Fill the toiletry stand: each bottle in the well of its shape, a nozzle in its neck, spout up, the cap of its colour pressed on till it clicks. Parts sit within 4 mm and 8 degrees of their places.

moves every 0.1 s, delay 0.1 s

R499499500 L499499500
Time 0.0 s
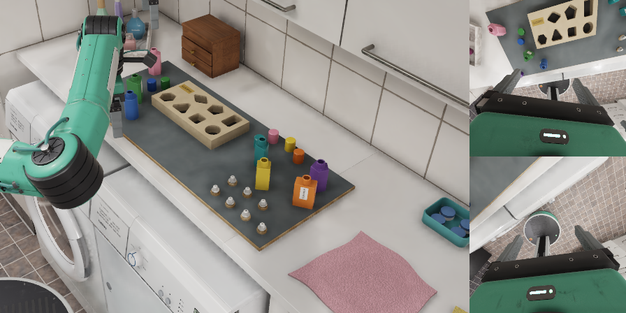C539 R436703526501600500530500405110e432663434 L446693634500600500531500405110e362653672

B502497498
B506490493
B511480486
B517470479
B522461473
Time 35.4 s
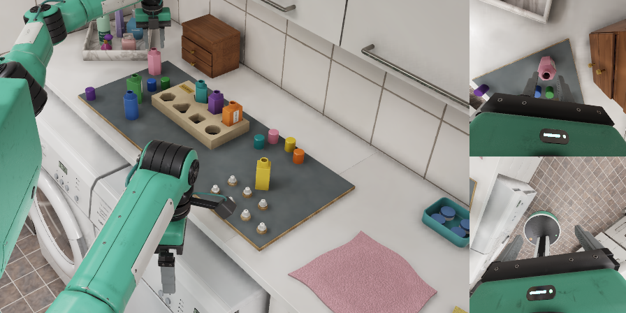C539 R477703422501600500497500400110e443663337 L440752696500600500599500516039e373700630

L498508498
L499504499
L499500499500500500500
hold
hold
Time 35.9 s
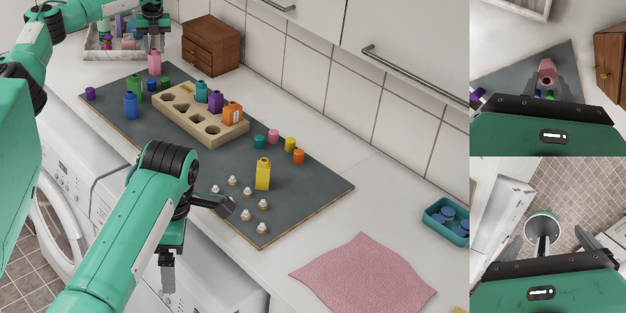C539 R477703422501600500497500400110e443663337 L439755696500600500599500516039e373700630

L499498499500500500461
hold
hold
hold
L499497498
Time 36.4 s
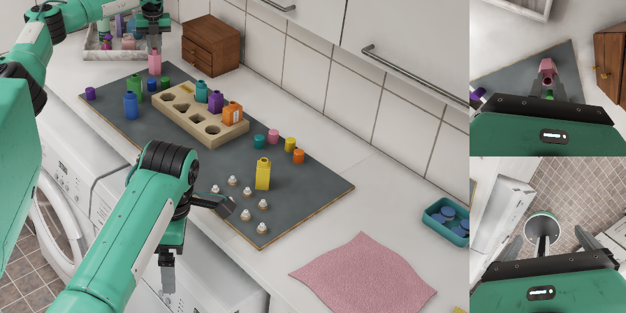C539 R477703422501600500497500400110e443663337 L439755696500600500599500517021e373699631

L501488493500501500500
L502478486500503500500
L506472472500505500500e492507499
L509473460500506500500
L512479451500507500500
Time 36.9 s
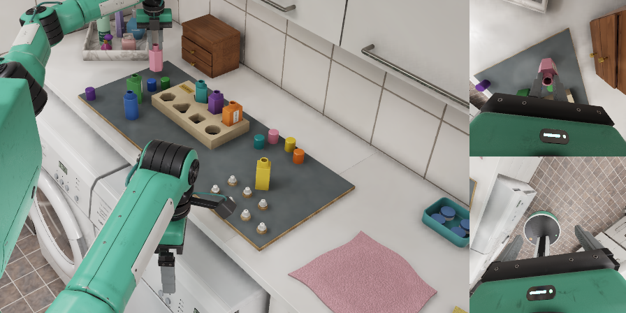C539 R477703422501600500497500400110e443663337 L443746686500600501599500510021e369702630

L513486447499508500500
L513491446499508500500e493507498
L513493446499507500500e498506499
L512494449499507500500e498504499
L511496453499507500500
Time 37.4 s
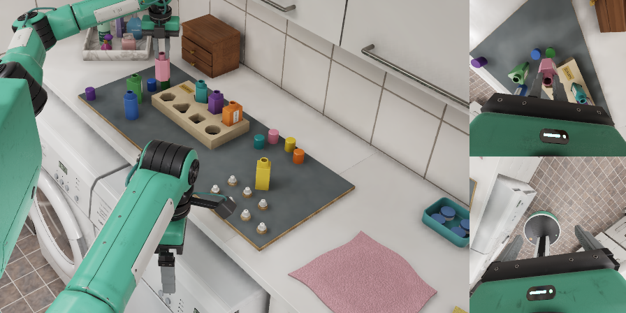C539 R477703422501600500497500400110e443663337 L451741659500600501600500497021e365705629

L509500460499506500500
L507503469499504500500
L504506480499503500500
L502508489
L500505495500501500500
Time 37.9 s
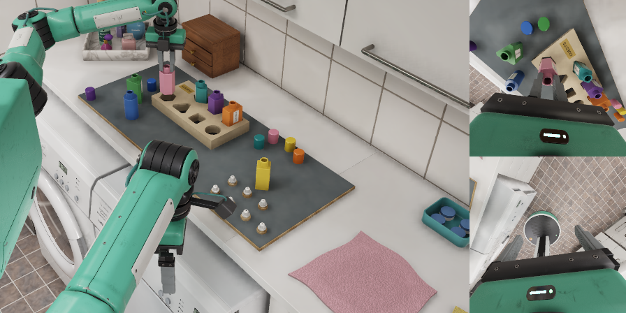C539 R477703422501600500497500400110e443663337 L455743646500600500599500490021e365704629

L499501498
hold
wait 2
L498502499500501499500
L498506499500501498500
L498509499e498505499
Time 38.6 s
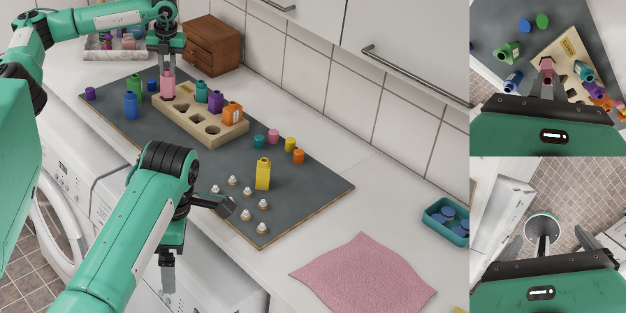C539 R477703422501600500497500400110e443663337 L455746646501600500599499489021e364704629

L498510499
L498511499
L499512499
L499511499
L499508499
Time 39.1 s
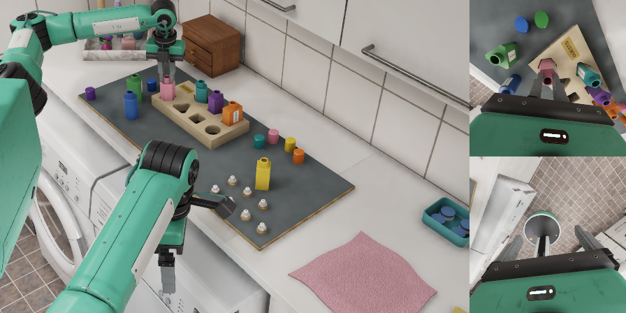C539 R477703422501600500497500400110e443663337 L455752646501600500599499489021e363706628

hold
hold
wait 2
L499500499500500500518
hold
hold
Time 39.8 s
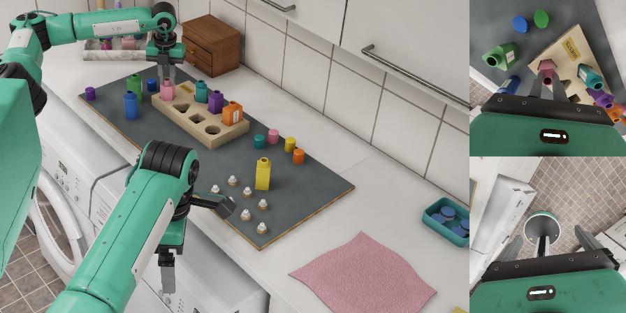C539 R477703422501600500497500400110e443663337 L455753646501600500599499489035e363705628

hold
L498491499
L497479500
L490474502500499499500e498504499
L477479506500498500500e487511496
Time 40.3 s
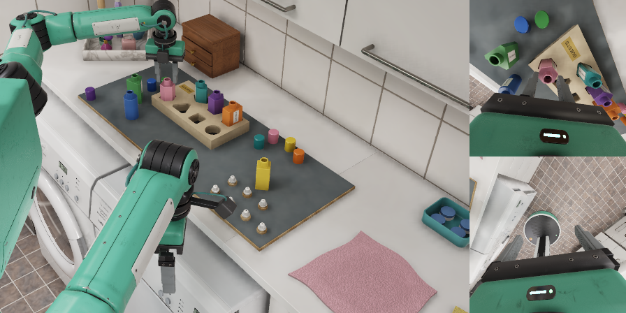C539 R477703422501600500497500400110e443663337 L454748646502600500599499489039e362706628

L464488511500496500500e476508494
L456496514500496500500e464498492
L456502513500496501500e465492492
L463505511500497501500e471495492
L474508507500498501500e480495494
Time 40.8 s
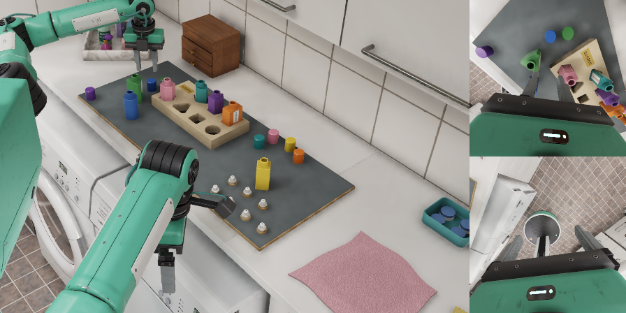C539 R477703422501600500497500400110e443663337 L435745652501600500600499495039e346707624

L485510504500498501500e488492497
L492508502e494493499
hold
hold
hold
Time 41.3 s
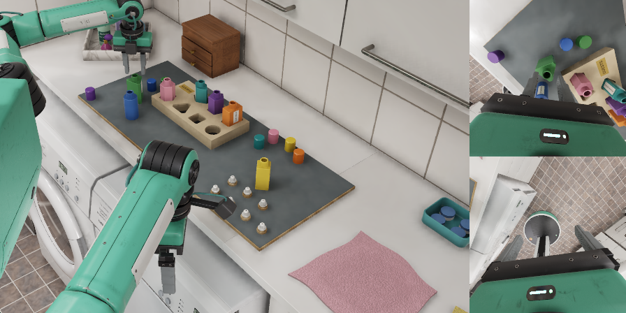C539 R477703422501600500497500400110e443663337 L429749653500600500600500497039e342705622

hold
hold
L499504499
L499510499
L499512499
L499511499
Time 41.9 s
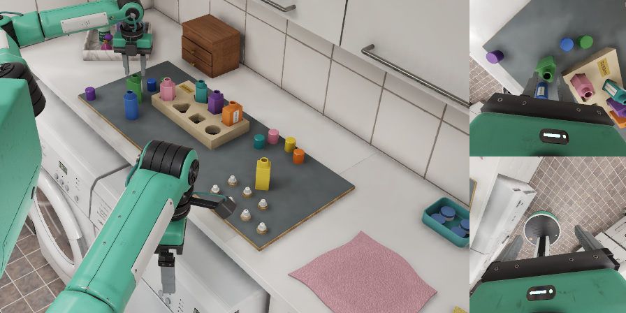C539 R477703422501600500497500400110e443663337 L429751653500600500600500497039e342704622

L499507499
hold
L498500499
L498499499501500500461
L499499499
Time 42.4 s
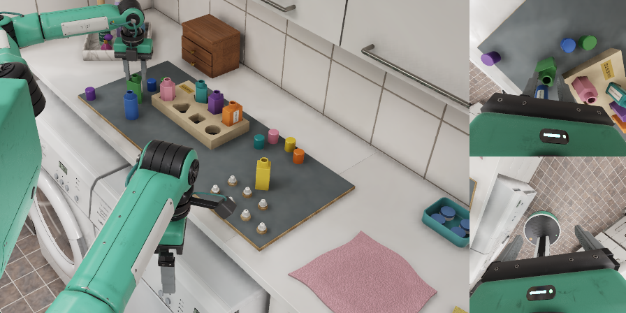C539 R477703422501600500497500400110e443663337 L429755653500600500600500497039e341704622

hold
hold
L500497499
L503486496500501499500e503501501
L508472493500503499500e508500503
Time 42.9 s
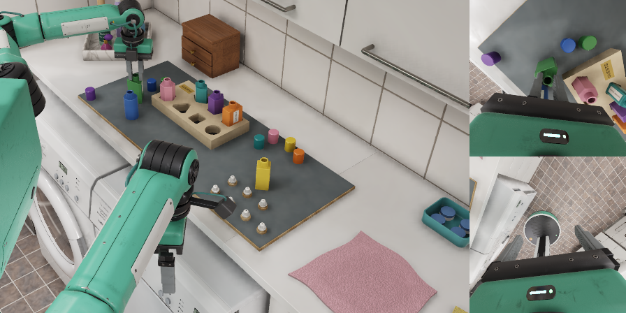C539 R477703422501600500497500400110e443663337 L429754653500600500600500497022e342704622

L516459489500506500500e518496507
L522452485500507500500e524486510
L525452483500507500500e527477511
L526459482500507500500e528475510
L531472479500507500500
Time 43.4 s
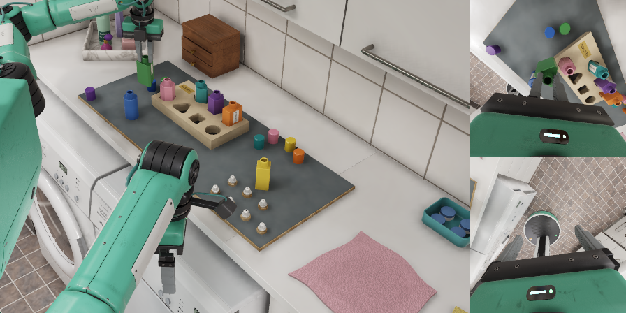C539 R477703422501600500497500400110e443663337 L440733647501600500599499487022e350699626

L537486475500507500500
L540496474500507500500
L538501475500507500500
L530513479500506500500
L523524483500506499500
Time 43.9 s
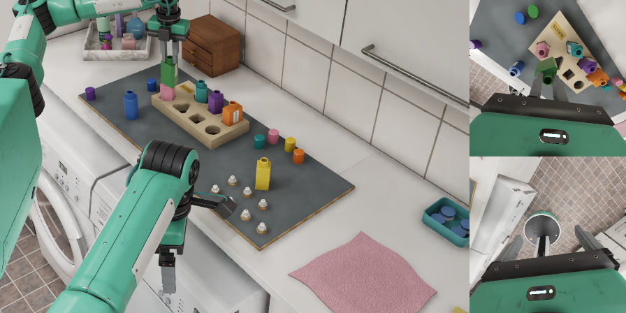C539 R477703422501600500497500400110e443663337 L461730635500600500596500473021e370692631

L515529489500505499500
L509527493500504499500
L504521496500503500500
L502514497500502500500
L500506498
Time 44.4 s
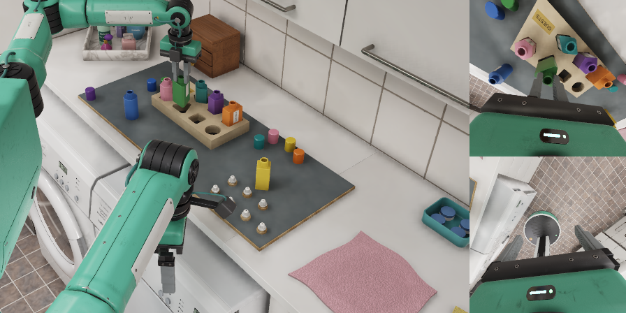C539 R477703423501600500497500400110e443663337 L467743632500600500594500467021e374691631

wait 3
L499498499
hold
hold
L499501499500500499500
L499505499
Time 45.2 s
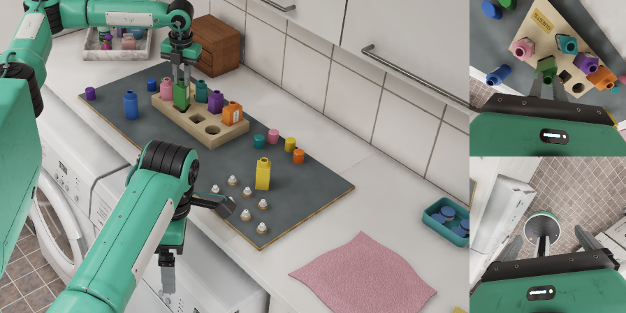C539 R477703422501600500497500400110e443663337 L467744632501600500594500467021e374691631

L498509499
L498510499
L499511499
L499512499
L499511499
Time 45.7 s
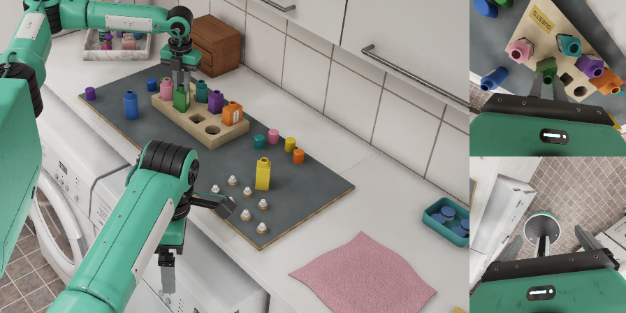C539 R477703422501600500497500400110e443663337 L467750632501600500594499467021e373691631

L499508499
L499503499
L499500499
hold
hold
L499500499500500500517
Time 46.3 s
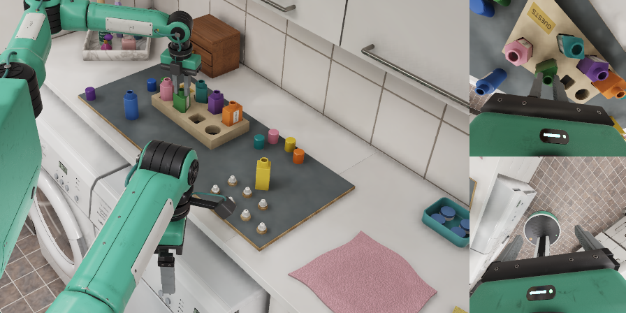C539 R477703422501600500497500400110e443663337 L467753632501600500594499467021e373691631

hold
hold
hold
L498491499
L498479499500499500500e499503499
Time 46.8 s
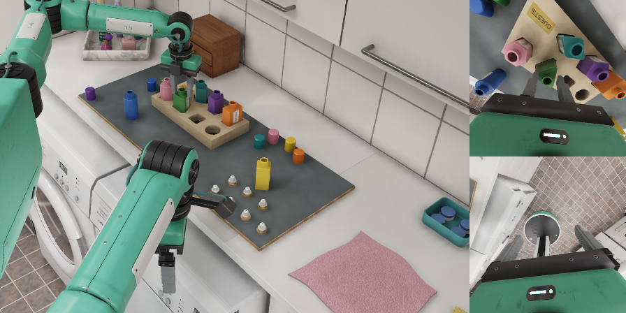C539 R477703422501600500497500400110e443663337 L467753632501600500594499467038e373691631

L489473499500497500500e491505498
L475477498500494500500
L460485498500492500500
L448493499500491500500
L443498499500491500500e449506489
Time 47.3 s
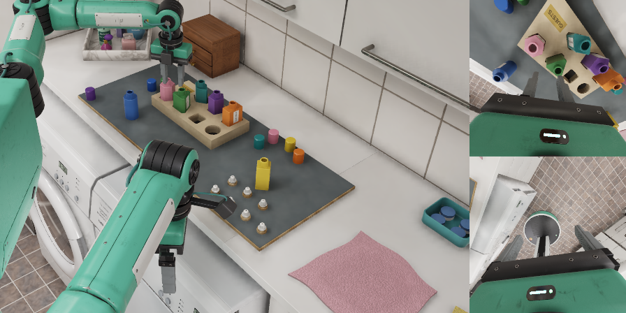C539 R477703422501600500497500400110e443663337 L455743631501600500597499475038e358693629

L445501498500491500500e449507486
L453504497499492501500e456507486
L462507498499493501500
L474510499500495501500
L484511499500496501500
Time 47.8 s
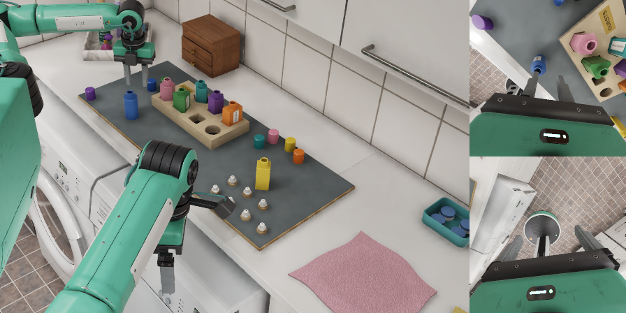C539 R477703422501600500497500400110e443663337 L431746630501600500599499490038e337695621

L492509499
hold
hold
hold
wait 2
L499505499
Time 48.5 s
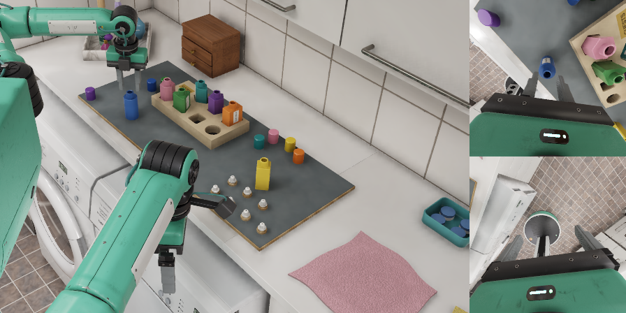C539 R477703422501600500497500400110e443663337 L428749630500600500600500492038e336695620

L499511499501500499500
L498512500
L498510499
L499506499e503502501
L500503499500500500500e502503501
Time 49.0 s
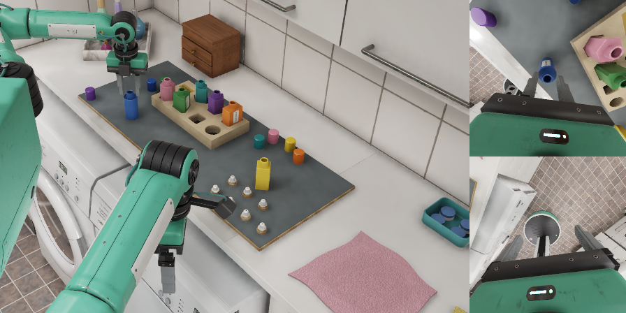C539 R477703422501600500497500400110e443663337 L428754630501600501600499492038e335695620

hold
hold
hold
L498499499500500500462
hold
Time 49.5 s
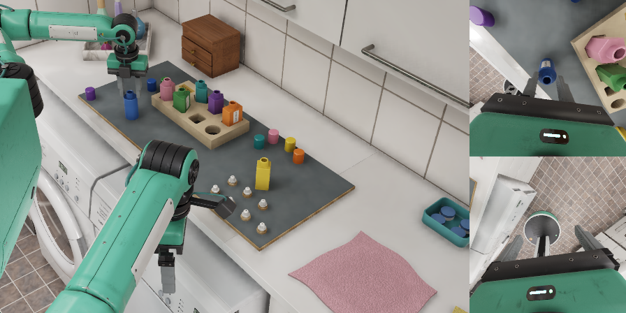C539 R477703422501600500497500400110e443663337 L428755630501600501600499492038e335695620

L499499499
hold
L501497499
L506488496
L514479492
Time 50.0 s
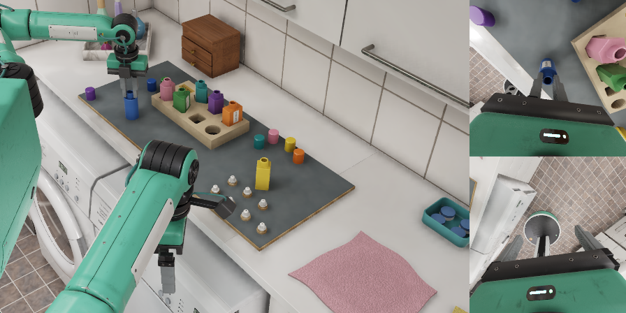C539 R477703422501600500497500400110e443663337 L428755630500600500600500492021e336695620

L528477485e529500512
L542479480e543500516
L549482477e552495517
L550485477e555493514
L549488475e555495511
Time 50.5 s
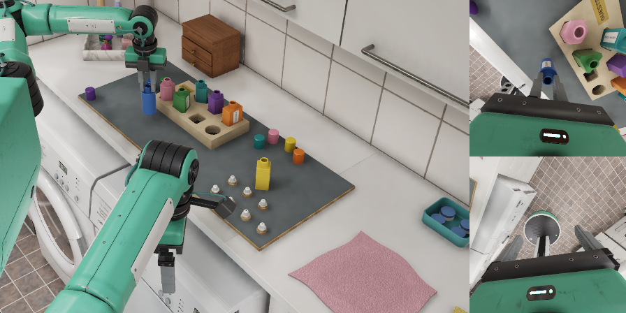C539 R477703422501600500497500400110e443663337 L445745623500600501600500492021e352694627

L550487476e557494507
L549491476
L550492476
L548495477
L544497478
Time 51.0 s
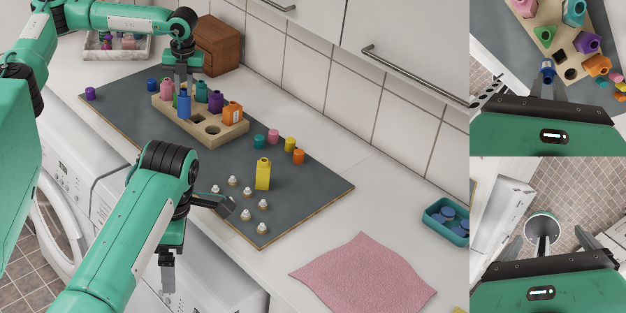C539 R477703422501600500497500400110e443663337 L472740612500600500600500492021e382691631

L536501482
L527504486
L516508491
L507508495
L501505498
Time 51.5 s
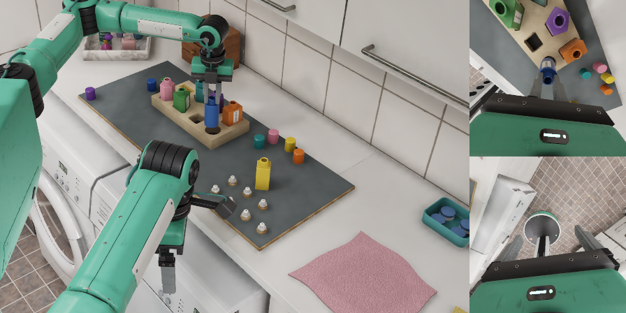C539 R477703422501600500497500400110e443663337 L491743604500600500600500492021e401690629

hold
L499499499
hold
hold
L499502498
L498506498500500499500
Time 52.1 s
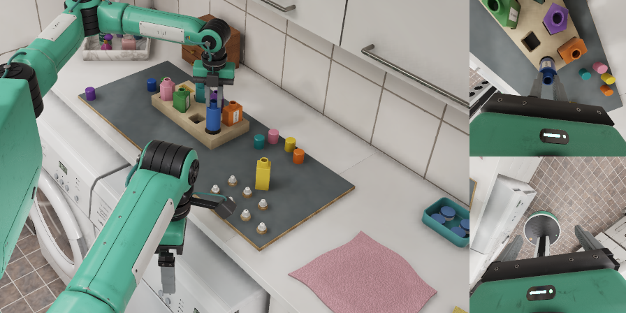C539 R477703422501600500497500400110e443663337 L491744604501600500600499492021e401690629

L498509498
L498510499
L499511499
L499513499
L499511499
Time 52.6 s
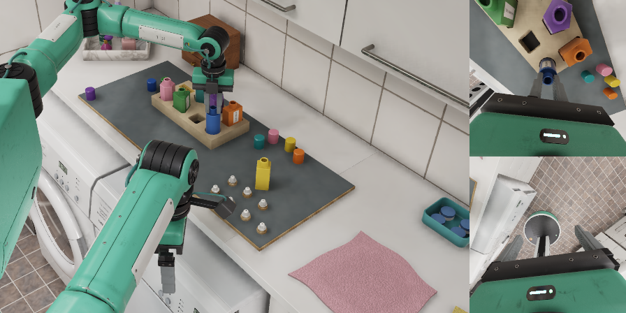C539 R477703422501600500497500400110e443663337 L491751604501600500600499492021e401691629

L499507499
L499503499
hold
hold
hold
L499500499500500500518
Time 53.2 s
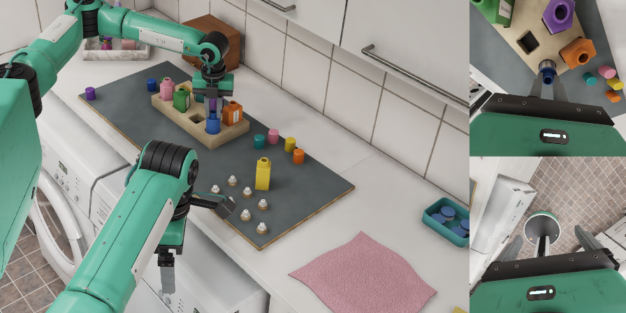C539 R477703422501600500497500400110e443663337 L491753604502600500600498492021e401691629

hold
hold
hold
L499497498
L499486498
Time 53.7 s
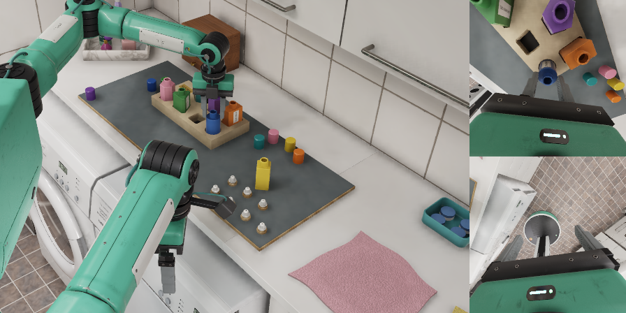C539 R477703422501600500497500400110e443663337 L491753604501600500600499492039e401691629

L501475495
Re501500501 L509473484e516492496
L517478471
L525485460
L528492454
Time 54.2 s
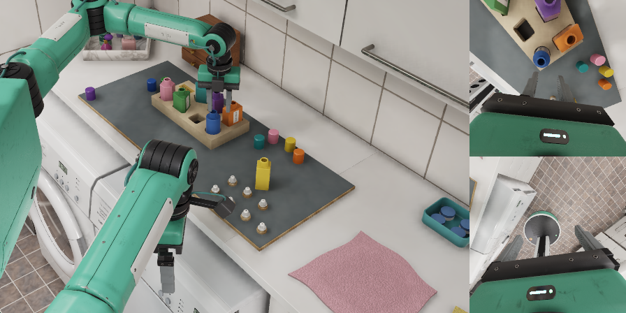C539 R477703422501600500497500400110e443663337 L498742594502600500600498492039e410688627

L529496452
L529497452500500500500
L528499452
L528501452500500500500
L527504454e542498471
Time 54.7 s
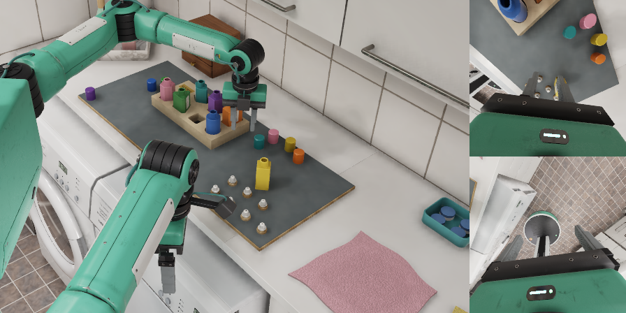C539 R477703422501600500497500400110e443663337 L513742572501600500600499492039e429687619

L525505458e538499471
L520508466e530499475
L515511475e524503479
L509510485
L503510492
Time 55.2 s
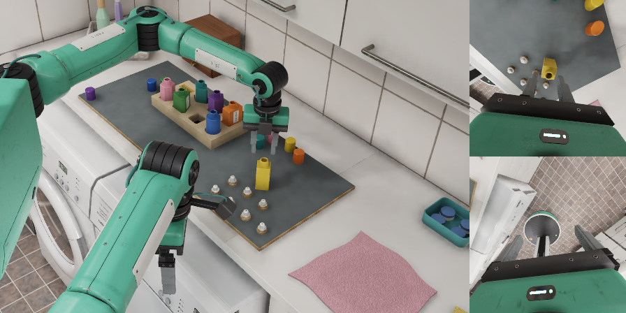C539 R477703422501600500497500400110e443662337 L526747554500600501600500492039e448687605

L500506497
hold
L499499500500500500500
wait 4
L499499501
hold
hold
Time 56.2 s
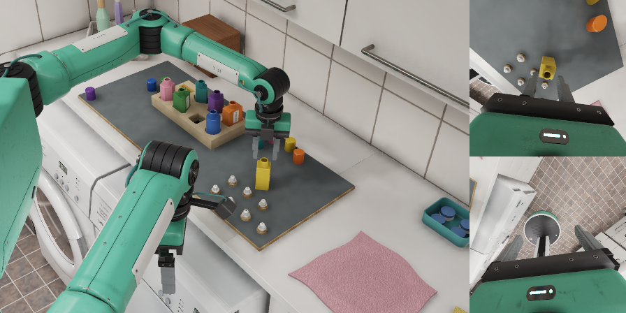C539 R477703422501600500497500400110e443662337 L526749553501600500600500492039e448688605

hold
L498504499
L498510499
L498512500
L499511500
L499507500
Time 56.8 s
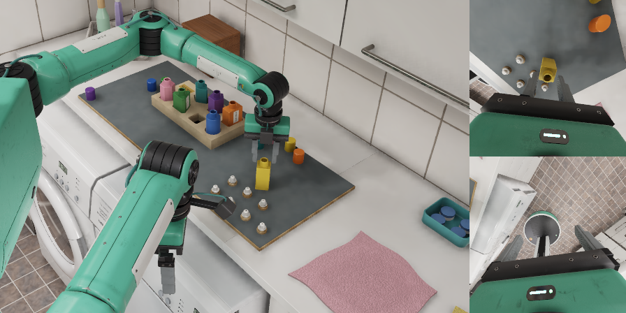C539 R477703422501600500497500400110e443662337 L526753553500600501600500492039e448690605

L499503499
L499500499
L499500500500500500461
L499499500
hold
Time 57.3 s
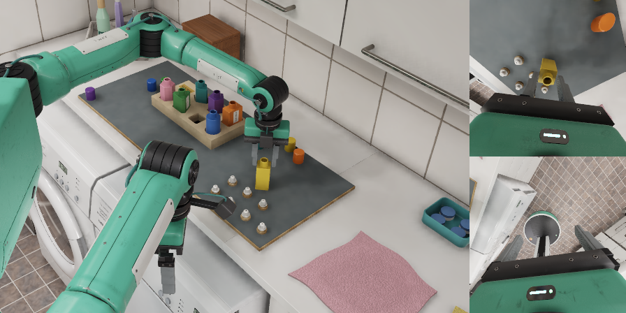C539 R477703422501600500497500400110e443662337 L526755553500600500600500492039e448691605

hold
L498497500
L496488504500502500500
L492479510500504500500
L484474522500507500500
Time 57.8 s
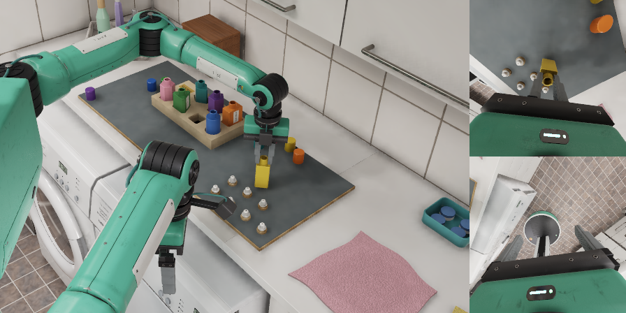C539 R477703422501600500497500400110e443662337 L525751555500600500599500490021e447689606

L475475534500510500500
L472475540499512500500
L471476541500512500500
L472475541500512500500
L472475540500512501500
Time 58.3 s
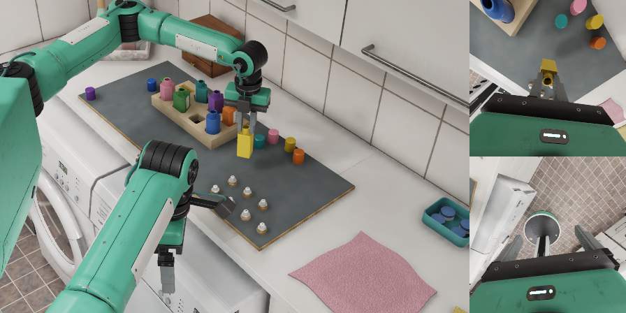C539 R477703422501600500497500400110e443662337 L512739573501600500596499472021e432687617

L472476540500512501500
L471476540501512500500
L470479541501512500500
L470483542500512501500
L471489542500512501500
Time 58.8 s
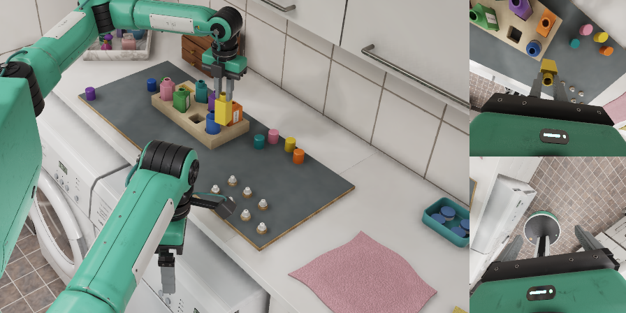C539 R477703422501600500497500400110e443662337 L495728596501600500586499449021e408686627

L471496541500511500500
L474501536501510500500
L478505530501509500500
L483516523500509500500
L486527517500509500500
